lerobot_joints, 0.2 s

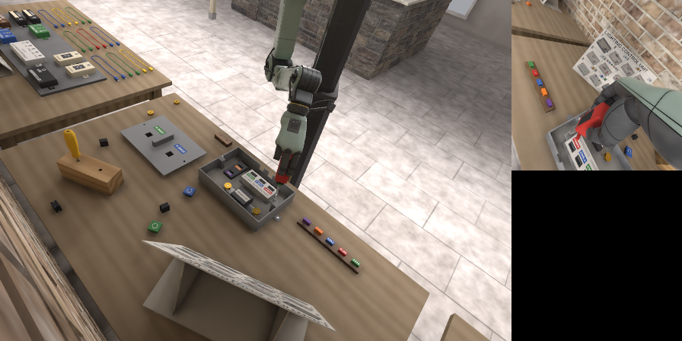R joints -110 1 119 -12 -85 17, -63 459 203, 0 -1 -100, -1 100 -1, 36, tips 19 28 148, 30 83 150, 7 83 150, -14 51 67. Torso joints 831. Base. Camera -19 1152 835, 5 -70 -71, -96 -24 17
{"j1.pos": -110.0, "j2.pos": 0.9, "j3.pos": 118.6, "j4.pos": -11.7, "j5.pos": -84.7, "j6.pos": 17.0, "grip.pos": 31, "thumb_x.pos": 18.6, "thumb_y.pos": 28.4, "thumb_z.pos": 148.4, "index_x.pos": 30.0, "index_y.pos": 83.2, "index_z.pos": 149.8, "middle_x.pos": 7.5, "middle_y.pos": 83.3, "middle_z.pos": 149.8, "ring_x.pos": -14.3, "ring_y.pos": 51.3, "ring_z.pos": 67.2, "t1.pos": 830.6, "forward.pos": 0.0, "left.pos": 0.0, "turn_left.pos": 0.0}

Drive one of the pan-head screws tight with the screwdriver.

{"j1.pos": -110.0, "j2.pos": 0.6, "j3.pos": 118.0, "j4.pos": -11.8, "j5.pos": -83.9, "j6.pos": 17.2, "grip.pos": 18, "thumb_x.pos": 21.2, "thumb_y.pos": 60.4, "thumb_z.pos": 138.4, "index_x.pos": 28.4, "index_y.pos": 65.6, "index_z.pos": 145.0, "middle_x.pos": 7.0, "middle_y.pos": 67.6, "middle_z.pos": 144.4, "ring_x.pos": -14.3, "ring_y.pos": 51.4, "ring_z.pos": 67.1, "t1.pos": 830.6, "forward.pos": 0.1, "left.pos": 0.0, "turn_left.pos": 0.0}
